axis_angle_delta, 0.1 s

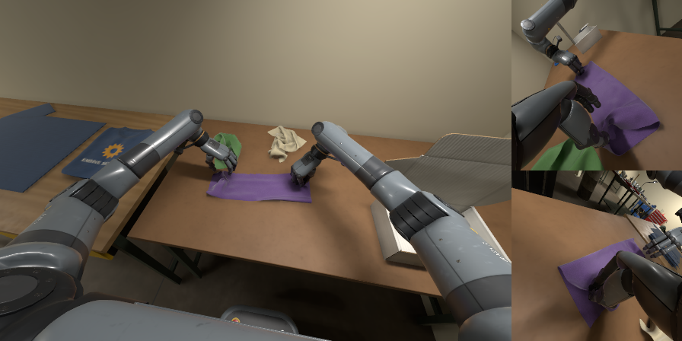R 606 -103 27, 4 -5 -100, -50 86 -6, 0, tips 16 35 124, 24 50 125, 6 51 126, -13 47 121. L 596 220 65, -1 -3 -100, 3 100 -4, 50, tips 17 -14 123, 27 -80 125, 6 -80 125, -16 -80 121. Base. Head 9 49. Camera 128 12 625, 65 10 -75, 15 -99 0

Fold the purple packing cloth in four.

right position: -0.3 0.0 1.3; rotation: -0.85 -0.52 -0.01 3.9; thumb: 0.2 2.0 -0.7; index: -0.1 -1.0 -0.4; middle: 0.0 -0.7 -0.3; ring: 0.0 0.0 0.0
left position: 0.0 0.0 0.0; thumb: 0.0 0.0 0.0; index: 0.0 0.0 0.0; middle: 0.0 0.1 0.0; ring: 0.0 0.0 0.0
base: 0.0 0.0 0.0
